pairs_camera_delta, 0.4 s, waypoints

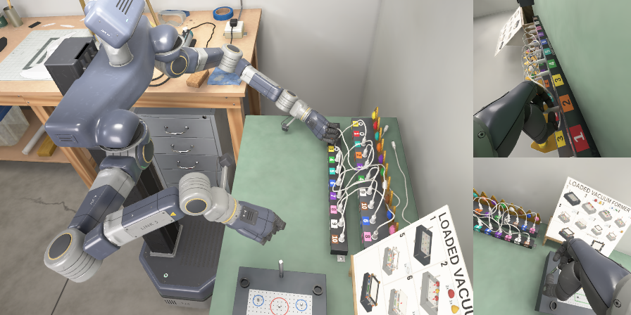R 65 171 878, 19 44 88, 95 16 -28, 16, tips 17 25 107, 17 69 108, 6 43 74, -10 40 66, -21 39 60. L 385 -81 1337, 93 22 28, -5 -69 72, 0, tips 15 -35 106, 19 -55 109, 7 -45 63, -10 -43 56, -22 -42 51. Base. Camera 1032, -11 -66 -74

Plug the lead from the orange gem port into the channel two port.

R: position x=+0 y=+0 z=+0 grip=+1 thumb thumb_x=+0 thumb_y=-1 thumb_z=+0 index index_x=+0 index_y=+1 index_z=+0 middle middle_x=+0 middle_y=+0 middle_z=+0 ring ring_x=+0 ring_y=+0 ring_z=+0 little little_x=+0 little_y=-1 little_z=-1 | L: position x=+1 y=-2 z=+0 rotation rx=+0.2 ry=-0.2 rz=-0.1 grip=-1 thumb thumb_x=+5 thumb_y=-17 thumb_z=-9 index index_x=+4 index_y=+17 index_z=-11 middle middle_x=+0 middle_y=+0 middle_z=+0 ring ring_x=-1 ring_y=+0 ring_z=+0 little little_x=+1 little_y=+1 little_z=+1
